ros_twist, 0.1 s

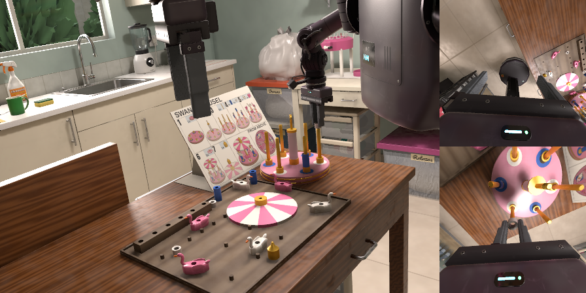R 65 -679 173, 0 0 -100, 37 -93 0, 22. L 444 159 478, 0 0 -100, 21 -98 0, 110. Base. Camera 423 702 586, -1 -95 -31, -99 6 -13

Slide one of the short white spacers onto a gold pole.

right_twist: {linear: {x: 0.002, y: -0.001, z: -0.056}, angular: {x: 0.00, y: 0.00, z: 0.00}}
right_gripper: {position: 0.000}
left_twist: {linear: {x: 0.000, y: 0.000, z: 0.000}, angular: {x: 0.00, y: 0.00, z: 0.00}}
left_gripper: {position: 0.110}
cmd_vel: {linear: {x: 0.000, y: 0.000}, angular: {z: 0.00}}
